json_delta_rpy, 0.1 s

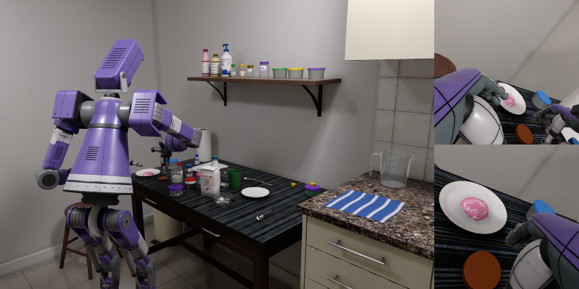R 573 -22 64, -1 0 -100, 90 44 -1, 92, tips 15 -7 124, 24 100 125, 6 100 125, -10 40 66. L 361 61 164, 71 -59 -39, -62 -78 8, 92, tips 15 7 124, 24 -100 125, 6 -100 125, -10 -40 66. Base. Camera -1360 -812 710, 95 22 -23, 22 -97 -2

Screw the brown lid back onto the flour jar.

{"right": {"position": {"x": 0.9, "y": 0.4, "z": -1.5}, "rotation": {"roll": 0.0, "pitch": 0.0, "yaw": -0.2}}, "left": {"grip": 0.97}}
